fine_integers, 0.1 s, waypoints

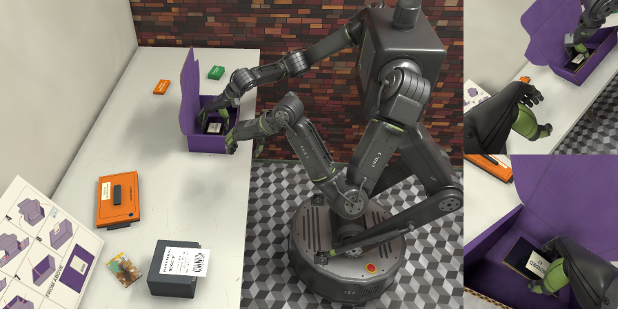R 585 5 828, 1 2 -100, 100 1 1, 68, tips 15 10 125, 21 94 128, 4 92 126, -13 89 122, -28 92 108. L 451 259 952, 9 -3 -100, -95 30 -9, 52, tips 15 -13 124, 21 -80 125, 4 -80 125, -13 -80 122, -27 -83 109. Base. Camera 379 1098 1711, 10 -73 -68, -99 -11 -2
58527,519,82805,-22107,-22260,-337,6815,1540,981,12482,2108,9372,12764,411,9220,12574,-1289,8896,12162,-2800,9229,10777,45111,25947,95220,-18298,24877,-1207,5197,1454,-1328,12402,2113,-8045,12538,437,-8004,12546,-1280,-8037,12202,-2730,-8292,10909,0,0,0

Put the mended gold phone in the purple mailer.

58527,519,82005,-22188,-22213,-217,5399,1556,3069,12262,2092,8929,12851,467,7816,12418,-1213,8816,12193,-2803,9232,10776,45140,25893,95196,-18298,24877,-1213,5208,1458,-1321,12403,2110,-8064,12539,440,-8015,12545,-1277,-8056,12204,-2677,-8156,10905,-6,-18,-9
